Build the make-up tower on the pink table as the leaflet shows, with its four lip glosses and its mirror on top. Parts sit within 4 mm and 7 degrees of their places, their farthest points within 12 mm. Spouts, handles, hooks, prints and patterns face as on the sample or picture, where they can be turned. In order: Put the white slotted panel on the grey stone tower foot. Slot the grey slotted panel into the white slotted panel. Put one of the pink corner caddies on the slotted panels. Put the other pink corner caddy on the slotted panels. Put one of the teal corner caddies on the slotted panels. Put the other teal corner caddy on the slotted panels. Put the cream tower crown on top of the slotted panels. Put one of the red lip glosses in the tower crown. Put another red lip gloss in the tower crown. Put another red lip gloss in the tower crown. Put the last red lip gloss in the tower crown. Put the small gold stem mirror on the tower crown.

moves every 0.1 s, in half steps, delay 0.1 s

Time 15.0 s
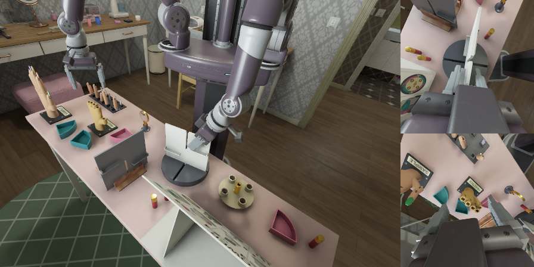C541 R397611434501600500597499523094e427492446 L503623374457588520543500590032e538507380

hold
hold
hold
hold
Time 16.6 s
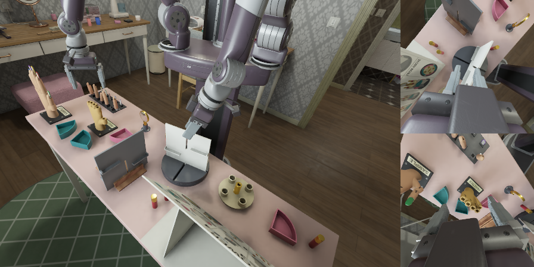C541 R397611434501600500597499523094e427492446 L496606367463593507512497599040e537493391

L447496470496462495500
L442498474495460497500
L438498481496460499500
L438500488496460501500
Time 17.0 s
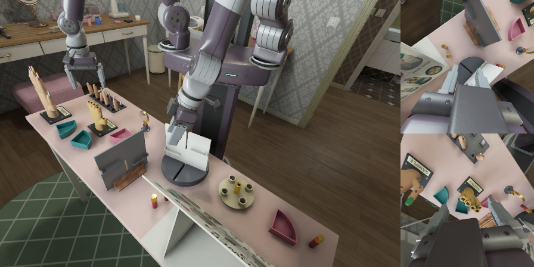C541 R397611434501600500597499523094e427492446 L484605360467594495484499599042e530495394

L438500496494462502500
L438498502495462504500
L440498508494460506500
L440498514494460508500
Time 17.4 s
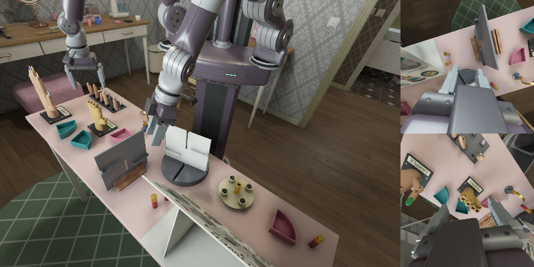C541 R397611434501600500597499523094e427492446 L470606359469594483457502590042e522499398

L442498522495462510500
L445498525495462510500
L453500525495466510500
L463500522495472510500
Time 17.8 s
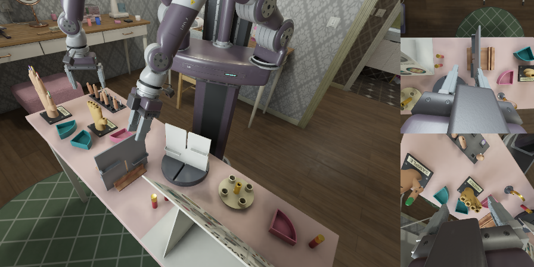C541 R397611434501600500597499523094e427492446 L457606363471591471434502575042e513502404

L476506516497482509500
L485512511498490507500
L495514506
L501510502
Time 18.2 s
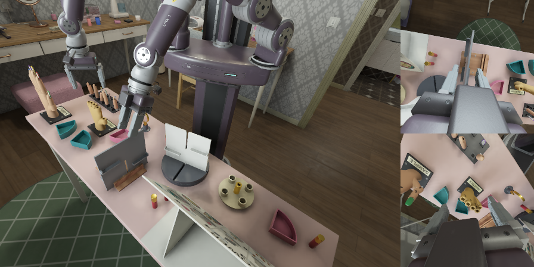C541 R397611434501600500597499523094e427492446 L450607366470588464423500564042e509505408

L502504501
hold
hold
hold
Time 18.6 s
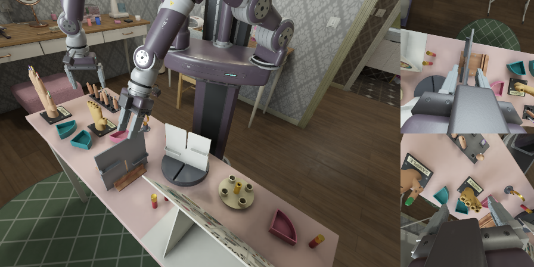C541 R397611434501600500597499523094e427492446 L450609366470588464423500564042e508506408

L504518501
L503538501
L503550501
L503550503
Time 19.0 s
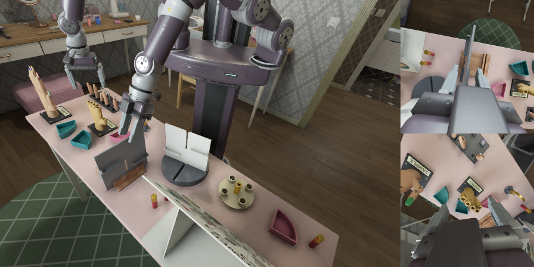C541 R397611434501600500597499523094e427492446 L450614366470588464423500564042e507509407

L503546503
L503536501
L503524501
L502514501
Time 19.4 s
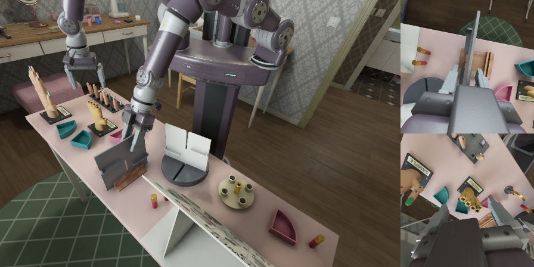C541 R397611434501600500597499523094e427492446 L450624366470588464423500564042e504517406

hold
hold
hold
L504498501498498501460
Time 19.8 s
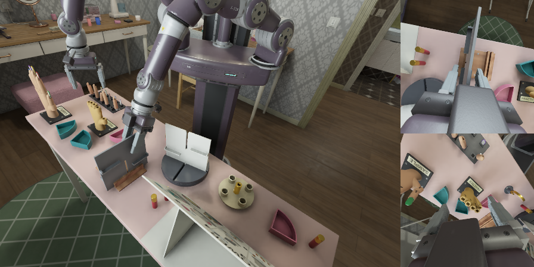C541 R397611434501600500597499523094e427492446 L450625366470588464423500564042e504519406

L504498501498498501460
L502498501500500500467
hold
hold
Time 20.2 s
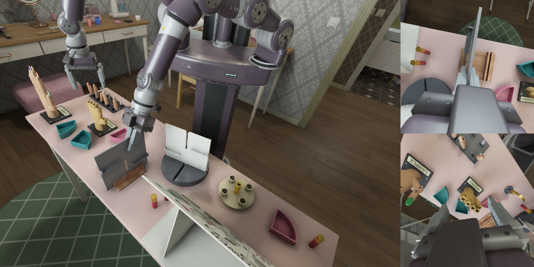C541 R397611434501600500597499523094e427492446 L450625366470588463423500564009e504519406

hold
hold
L503476503
L504450501
L513426496498498499500
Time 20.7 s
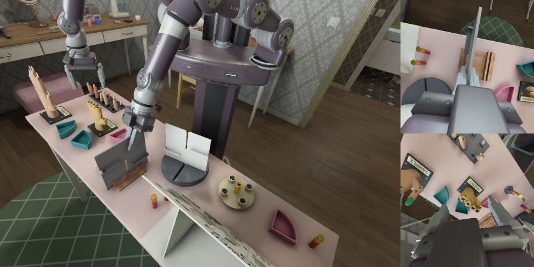C541 R396611434501600500597499523094e427492446 L450622366470588464423500564009e505515407

L527412492493496498500
L547408483488492495500
L568412477485488492500
L580416480484486490500
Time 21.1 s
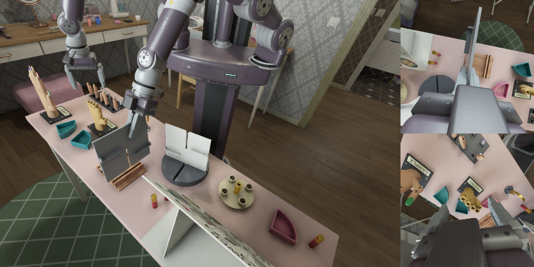C541 R397611434501600500597499523094e427492446 L455607364473587459421504561009e510504409

L581416485485486492500
L580414494487486493500
L580416502490488495500
L581420517495488497500
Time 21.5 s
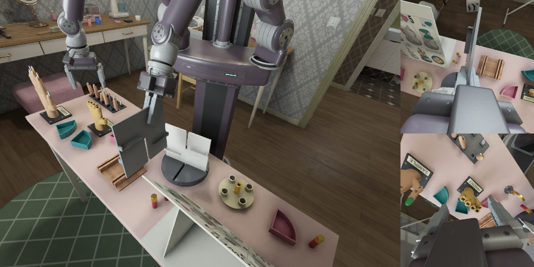C541 R397611434501600500597499523094e427492446 L472590361482584448416515552009e521489413

L581428532501488502500
L580446551508490506500
L579464566514490510500
L567482569514492512500
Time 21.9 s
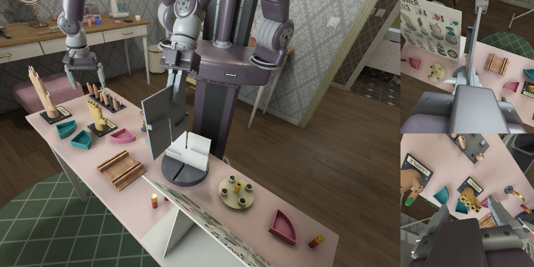C541 R397611434501600500597499523094e427492446 L490575369485585449412512545009e541474424

L551494564514494512500
L534506550511496509500
L521514533508498506500
L511516515
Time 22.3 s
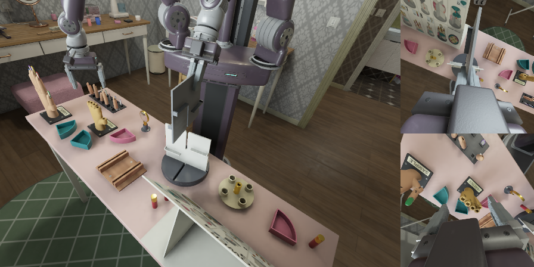C541 R397611434501600500597499523094e427492446 L499574380480587456410501543009e548470428

L504510505
L503504501
hold
hold
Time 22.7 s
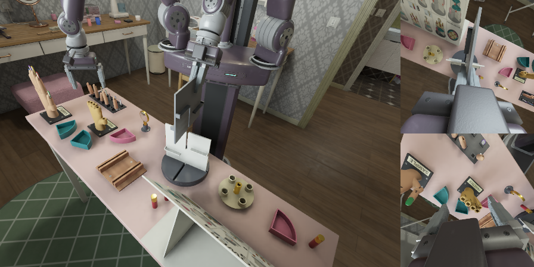C541 R397611434501600500597499523094e427492446 L500577382480588457410500543009e547471428

L502506501
L502516501
L502516501
L503512503
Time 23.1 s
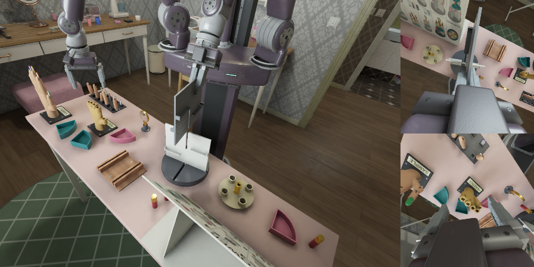C541 R397611434501600500597499523094e427492446 L500579382480588457409500543009e546472427

L503508503
L503508503
L502508501
L502508501
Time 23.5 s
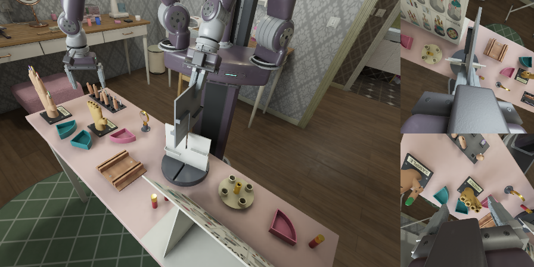C541 R397611434501600500597499523094e427492446 L500582382480588457410500543009e545473426

hold
hold
hold
L502510499
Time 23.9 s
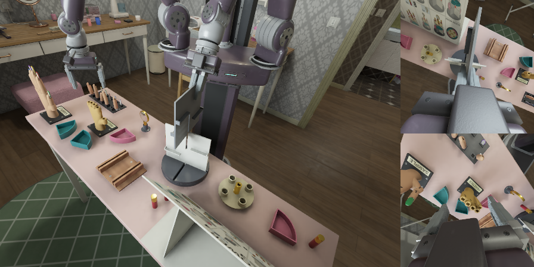C541 R397611434501600500597499523094e427492446 L500583382479588457410500543009e544474426

L502522499
L504528501
L505530503
L502542501
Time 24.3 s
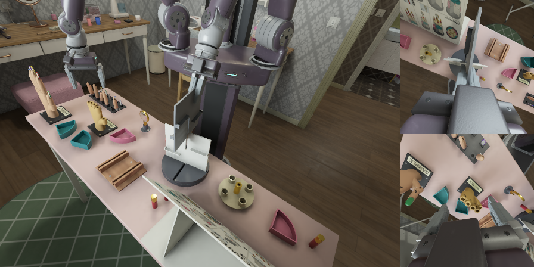C541 R397611434501600500597499523094e427492446 L500587382479588457410500543009e543477425

L503554501
L504560501e472546484
L504560501
L505560503
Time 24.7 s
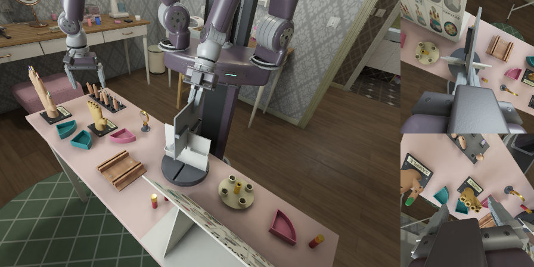C541 R397611434501600500597499523094e427492446 L500597382479588456410500543009e538485422

L505560503
L505562503
L504560501
L504550501
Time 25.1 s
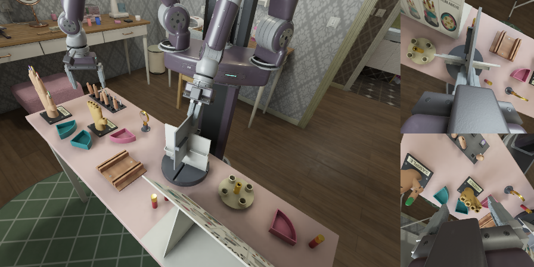C541 R397611434501600500597499523094e427492446 L500610382479588457410499543009e535496420

L504538501
L504528501
L504522501
L503518501
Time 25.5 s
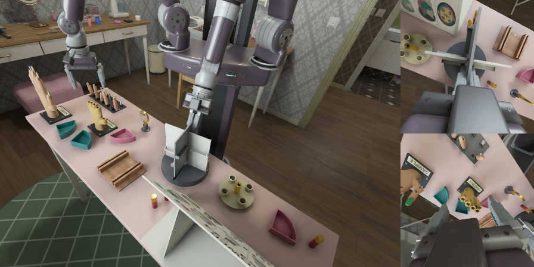C541 R397611434501600500597499523094e427492446 L500619382479588457410499543009e533504419

L503516501
L503516501
L502516501
hold
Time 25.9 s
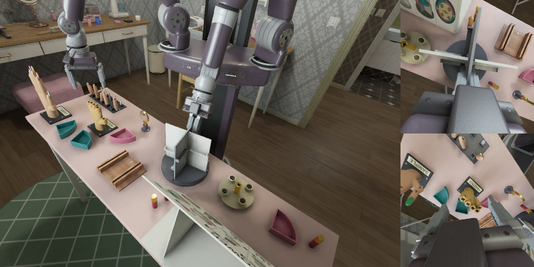C541 R397611434501600500597499523094e427492446 L500623382479588457410499543009e532507418

L504504501
hold
hold
L502502501500498500521
L502500499
